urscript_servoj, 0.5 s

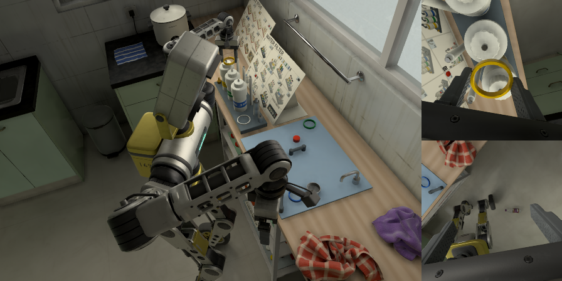R joints -16 138 43 92 -42 102 -147, 368 -270 479, 0 0 -100, 0 -100 0, 110. L joints 83 134 -79 84 -85 96 -138, 34 680 245, 1 0 -100, -100 -2 -1, 59. Torso joints 445. Base. Camera 412 -639 1158, -26 63 -74, 96 26 -12
servoj([-0.2796, 2.4106, 0.7551, 1.6078, -0.7365, 1.7836, -2.5616]) # right
rq_move(0) # right
servoj([1.4417, 2.3337, -1.3847, 1.4630, -1.4835, 1.6700, -2.4053]) # left
rq_move(119) # left
set_torso([0.445])
set_base([0.000, 0.000, 0.0000])

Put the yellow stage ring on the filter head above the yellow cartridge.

servoj([-0.2795, 2.4084, 0.7540, 1.6134, -0.7383, 1.7803, -2.5599]) # right
servoj([1.4396, 2.2704, -1.4060, 1.2283, -1.5127, 1.6548, -2.5817]) # left
rq_move(132) # left
set_torso([0.446])
set_base([0.000, 0.000, -0.0002])
